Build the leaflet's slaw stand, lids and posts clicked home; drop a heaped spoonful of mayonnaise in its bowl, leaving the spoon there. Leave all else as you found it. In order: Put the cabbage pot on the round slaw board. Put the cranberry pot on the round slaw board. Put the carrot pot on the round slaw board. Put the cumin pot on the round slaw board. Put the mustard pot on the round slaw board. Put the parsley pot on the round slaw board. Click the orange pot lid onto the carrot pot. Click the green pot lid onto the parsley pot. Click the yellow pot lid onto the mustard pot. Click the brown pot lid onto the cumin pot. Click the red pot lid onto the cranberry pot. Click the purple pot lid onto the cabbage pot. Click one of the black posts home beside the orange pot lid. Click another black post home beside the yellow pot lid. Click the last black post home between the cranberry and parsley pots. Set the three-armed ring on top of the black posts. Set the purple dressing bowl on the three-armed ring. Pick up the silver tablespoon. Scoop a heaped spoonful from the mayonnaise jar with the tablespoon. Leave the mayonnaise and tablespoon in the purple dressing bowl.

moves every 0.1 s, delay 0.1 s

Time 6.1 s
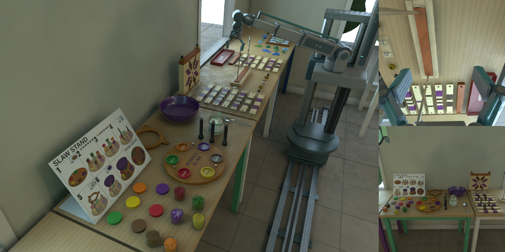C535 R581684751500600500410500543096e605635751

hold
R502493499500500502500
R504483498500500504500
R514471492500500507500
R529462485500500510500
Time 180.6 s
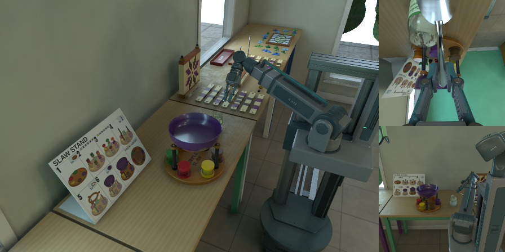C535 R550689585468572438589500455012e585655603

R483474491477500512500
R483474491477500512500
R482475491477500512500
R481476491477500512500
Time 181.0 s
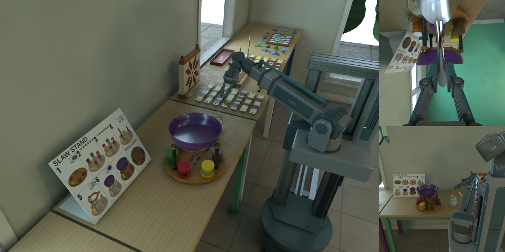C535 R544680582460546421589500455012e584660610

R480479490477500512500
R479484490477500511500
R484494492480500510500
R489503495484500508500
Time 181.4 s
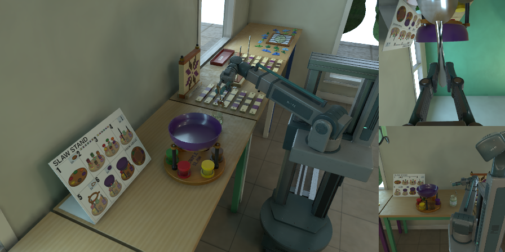C535 R538674578456519412589500455012e580668611

hold
R498504499
hold
hold
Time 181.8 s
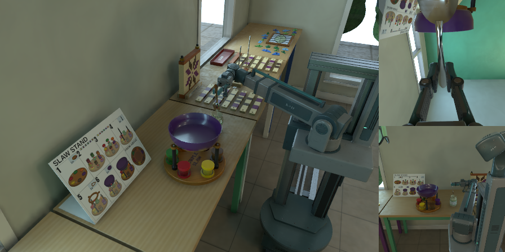C535 R536675577455507411589500455012e579674611

hold
R499510499
R498521497
R497533495
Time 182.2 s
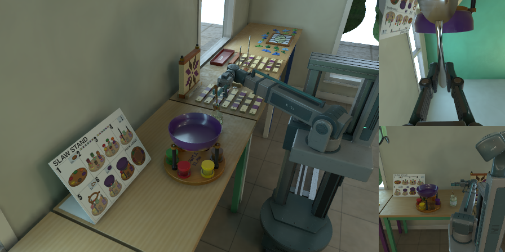C535 R535678577455507411589500455012e579676610

R497540493500499500500
R498543494
R498544495
R499544498
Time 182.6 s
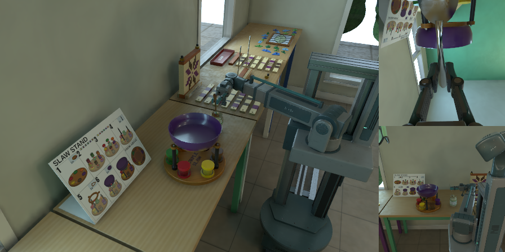C535 R535689575456507411590500455012e578684609

R500542500
R501537501502500499500
R501531501504500498500
R500521500507500496500
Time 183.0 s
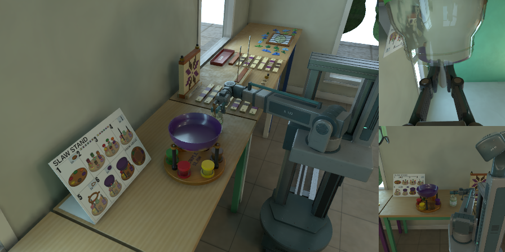C535 R535703575456508411590500456012e578697609

R500513500509500495500
R499506499510500495500
R500502499510500495500
R499500498510500495500
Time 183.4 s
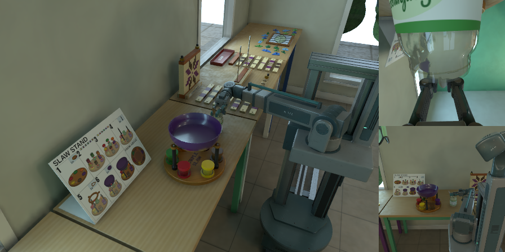C535 R534707575456519412590500456012e577694608

R499499497510500495500
R498499497510500495500
R498498497510500496500
R498497496509500496500
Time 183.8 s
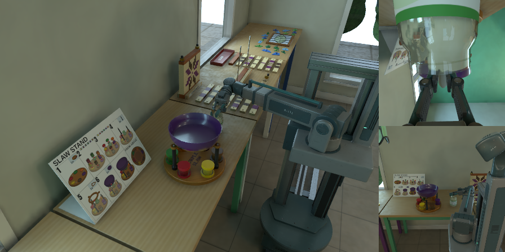C535 R534706574458531415590500456012e577688606

R497494494509500495500
R497493493510500495500
R496492492510500495500
R496491492510500495500
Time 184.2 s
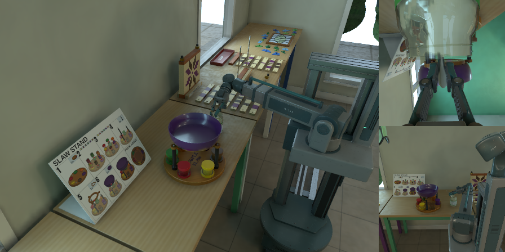C535 R533705572460541418590500456012e575683603

R496491491510500495500
R495492490510500495500
R495493490511500495500
R495493490511500495500
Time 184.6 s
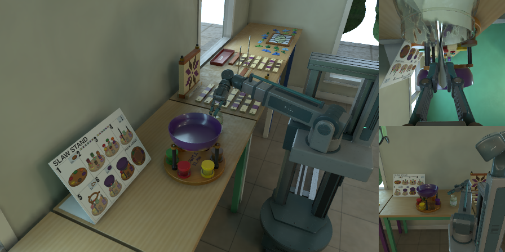C535 R532702569463554424590500456012e573674597

R495493490511500495500
R495493490511500494500
R495492490512500494500
R495492490512500494500
